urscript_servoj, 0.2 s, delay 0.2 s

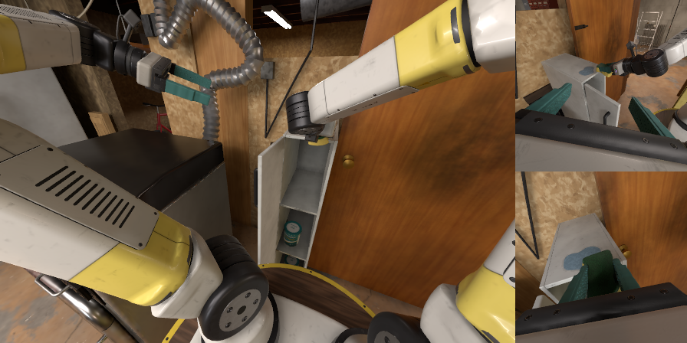R joints -16 8 34 120 89 -57 110, 578 60 1237, 91 -13 -41, -14 -99 0, 46. L joints -33 -31 -64 93 32 88 82, 365 363 1379, 57 -72 -38, -82 -53 -23, 110. Camera -54 36 1426, 80 33 -51, 38 -92 0
servoj([-0.2759, 0.1365, 0.5979, 2.1015, 1.5573, -0.9984, 1.9274]) # right
rq_move(148) # right
servoj([-0.5690, -0.5361, -1.1154, 1.6165, 0.5523, 1.5416, 1.4306]) # left
rq_move(0) # left

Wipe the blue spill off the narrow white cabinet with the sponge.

servoj([-0.2766, 0.1842, 0.5880, 2.0807, 1.5264, -1.0071, 1.9543]) # right
rq_move(152) # right
servoj([-0.5700, -0.5357, -1.1162, 1.6163, 0.5524, 1.5414, 1.4305]) # left
